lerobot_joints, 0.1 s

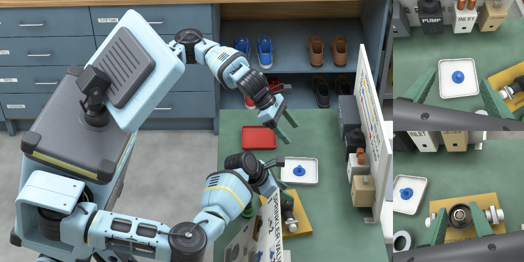R joints 99 3 -84 84 -135 68 57, 576 123 109, 59 32 -74, 48 -88 0, 38. L joints 110 70 -89 113 67 -59 -141, 560 344 156, 63 -11 -77, -18 -98 -1, 74. Torso joints 465. Base. Camera 699 -1218 1501, -21 73 -65, 97 23 -5
{"right_j1.pos": 98.6, "right_j2.pos": 3.3, "right_j3.pos": -84.2, "right_j4.pos": 84.2, "right_j5.pos": -135.0, "right_j6.pos": 68.5, "right_j7.pos": 56.9, "right_grip.pos": 34, "left_j1.pos": 110.3, "left_j2.pos": 69.9, "left_j3.pos": -89.5, "left_j4.pos": 112.9, "left_j5.pos": 67.1, "left_j6.pos": -59.1, "left_j7.pos": -140.9, "left_grip.pos": 68, "t1.pos": 465.3, "forward.pos": 0.0, "left.pos": 0.0, "turn_left.pos": 0.0}

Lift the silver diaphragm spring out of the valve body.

{"right_j1.pos": 98.3, "right_j2.pos": 3.2, "right_j3.pos": -84.3, "right_j4.pos": 83.9, "right_j5.pos": -135.3, "right_j6.pos": 68.0, "right_j7.pos": 56.9, "right_grip.pos": 34, "left_j1.pos": 110.3, "left_j2.pos": 69.9, "left_j3.pos": -89.5, "left_j4.pos": 112.9, "left_j5.pos": 67.1, "left_j6.pos": -59.1, "left_j7.pos": -140.9, "left_grip.pos": 68, "t1.pos": 465.4, "forward.pos": -0.1, "left.pos": 0.1, "turn_left.pos": 0.0}
